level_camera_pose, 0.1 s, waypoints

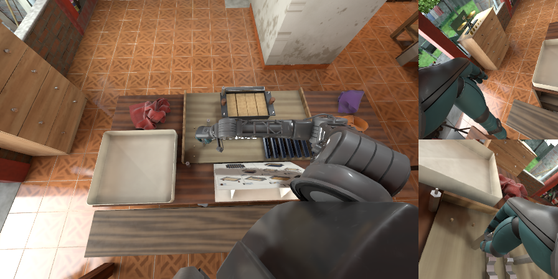R -29 743 290, 1 100 0, -94 1 35, 4, tips 15 33 124, 16 61 125, 6 44 69, -10 40 61. L -507 336 -254, 0 100 0, 77 0 -64, 96, tips 15 12 123, 21 -106 124, 4 -106 125, -13 -107 122. Base. Head -50 68. Camera 1659, 0 93 37, 100 0 0
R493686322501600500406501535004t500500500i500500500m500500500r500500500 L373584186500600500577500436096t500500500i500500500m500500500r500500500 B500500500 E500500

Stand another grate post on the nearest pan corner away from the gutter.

R493671322502600500406501535000t502516495i502484495m500500497r500501496 L373584187 E503500
